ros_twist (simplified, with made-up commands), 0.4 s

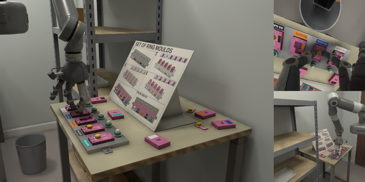R 311 78 49, -1 3 -100, -31 95 4, 25, tips 0 -25 175, 30 123 158, 0 23 178, -30 122 159. Base. Camera 95 -827 376, 45 85 -28, 89 -46 0

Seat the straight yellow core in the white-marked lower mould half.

twist: {linear: {x: 0.025, y: -0.024, z: 0.059}, angular: {x: -0.01, y: 0.03, z: 0.12}}
gripper: {position: 0.026}
thumb: {thumb_x: 0.000, thumb_y: -0.002, thumb_z: 0.002}
index: {index_x: 0.000, index_y: 0.003, index_z: -0.002}
middle: {middle_x: 0.000, middle_y: 0.002, middle_z: 0.000}
ring: {ring_x: 0.000, ring_y: 0.002, ring_z: -0.003}
cmd_vel: {linear: {x: 0.000, y: 0.000}, angular: {z: 0.000}}
